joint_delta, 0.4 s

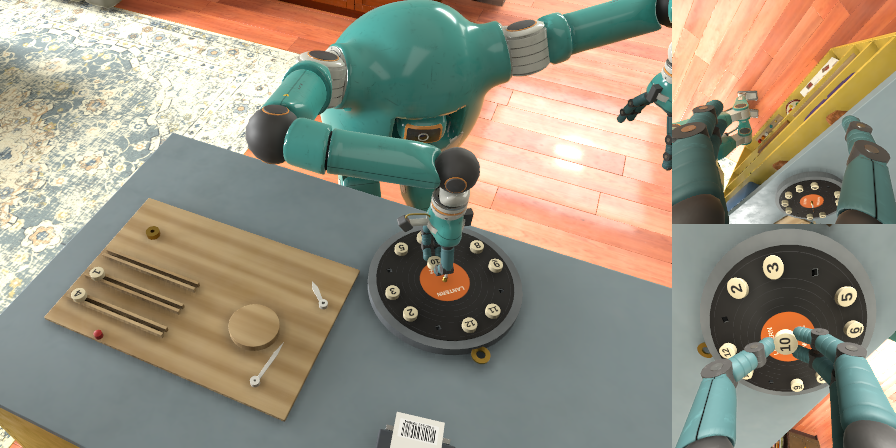R joints 131 60 -87 100 -71 87 72, 505 -110 101, 0 -1 -100, -100 9 0, 18, tips 0 -18 145, 12 18 147, -12 16 146. L joints 138 112 -84 119 -65 105 39, 370 382 185, 0 1 -100, 100 -2 0, 126, tips 0 75 145, 12 -74 147, -12 -74 146. Torso joints 372. Base. Camera 1119 -456 986, -64 16 -75, 24 97 0

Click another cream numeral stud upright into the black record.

R504301514288489514431485t500509496i500492497m500495498 L501500501500501500500500i500501500m500500500 B500500500
